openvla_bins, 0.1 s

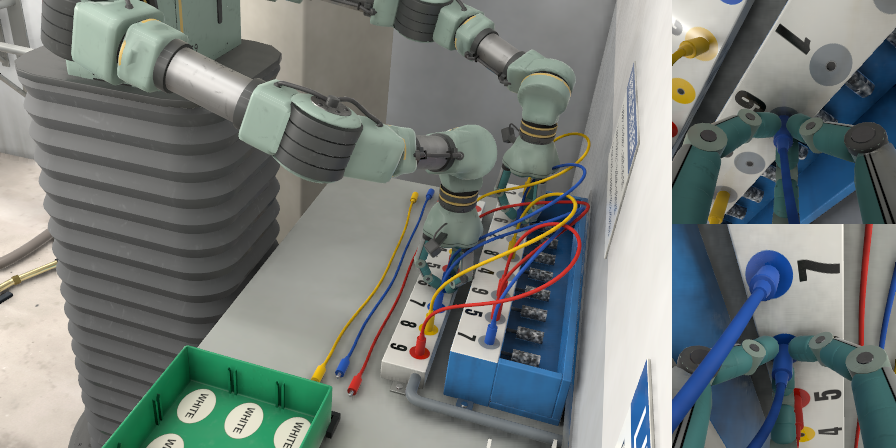R 182 96 1171, -4 85 52, -51 -47 72, 11, tips 0 -13 146, 12 6 144, -13 7 145. L 332 -19 1259, -4 85 52, 70 -35 62, 7, tips 0 11 145, 10 -5 145, -12 -4 145. Base. Camera 730, 4 -85 -52

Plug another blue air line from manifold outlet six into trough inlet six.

128 125 127 128 128 128 0 128 128 128 127 128 128 128 128 128 128 128 128 128 128 128 24 128 128 128 128 128 128 128 128 128 128 128 128
